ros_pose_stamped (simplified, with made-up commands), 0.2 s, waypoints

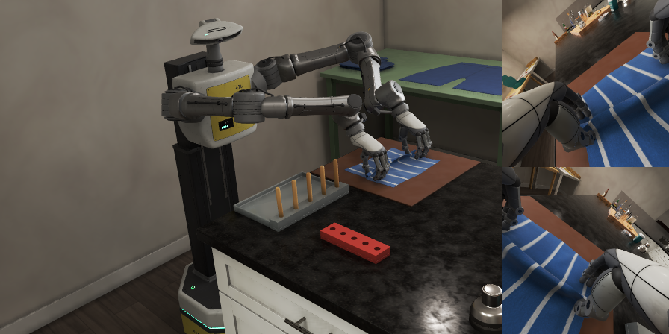R 732 99 935, 2 0 -100, 100 -3 2, 36, tips 14 20 134, 25 72 135, 6 74 134, -11 72 131. L 739 307 935, 2 0 -100, -100 3 -2, 30, tips 15 -27 133, 24 -71 134, 6 -75 135, -11 -73 131. Base. Camera 1855 -1337 1791, -71 57 -40, 66 74 -11
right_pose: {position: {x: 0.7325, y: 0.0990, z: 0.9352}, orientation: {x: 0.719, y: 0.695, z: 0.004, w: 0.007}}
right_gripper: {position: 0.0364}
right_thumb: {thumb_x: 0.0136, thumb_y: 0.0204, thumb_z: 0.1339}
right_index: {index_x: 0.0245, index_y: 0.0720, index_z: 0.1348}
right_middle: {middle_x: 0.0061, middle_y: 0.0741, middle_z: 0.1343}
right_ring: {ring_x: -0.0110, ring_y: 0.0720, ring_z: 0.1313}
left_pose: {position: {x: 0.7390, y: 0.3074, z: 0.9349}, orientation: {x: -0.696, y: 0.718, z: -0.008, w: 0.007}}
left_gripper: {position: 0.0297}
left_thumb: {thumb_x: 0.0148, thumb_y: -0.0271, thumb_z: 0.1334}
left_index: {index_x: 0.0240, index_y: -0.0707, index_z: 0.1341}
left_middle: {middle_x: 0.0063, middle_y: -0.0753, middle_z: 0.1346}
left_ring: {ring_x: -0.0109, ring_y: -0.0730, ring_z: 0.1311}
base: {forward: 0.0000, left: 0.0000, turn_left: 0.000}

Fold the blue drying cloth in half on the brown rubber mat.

right_pose: {position: {x: 0.7363, y: 0.0986, z: 0.9322}, orientation: {x: 0.718, y: 0.696, z: 0.006, w: 0.010}}
right_gripper: {position: 0.0213}
right_thumb: {thumb_x: 0.0147, thumb_y: 0.0341, thumb_z: 0.1319}
right_index: {index_x: 0.0245, index_y: 0.0689, index_z: 0.1341}
right_middle: {middle_x: 0.0061, middle_y: 0.0730, middle_z: 0.1344}
right_ring: {ring_x: -0.0110, ring_y: 0.0706, ring_z: 0.1313}
left_pose: {position: {x: 0.7423, y: 0.3079, z: 0.9327}, orientation: {x: -0.696, y: 0.718, z: -0.011, w: 0.009}}
left_gripper: {position: 0.0176}
left_thumb: {thumb_x: 0.0155, thumb_y: -0.0375, thumb_z: 0.1316}
left_index: {index_x: 0.0240, index_y: -0.0690, index_z: 0.1341}
left_middle: {middle_x: 0.0063, middle_y: -0.0734, middle_z: 0.1346}
left_ring: {ring_x: -0.0109, ring_y: -0.0712, ring_z: 0.1311}
base: {forward: 0.0000, left: -0.0001, turn_left: 0.000}
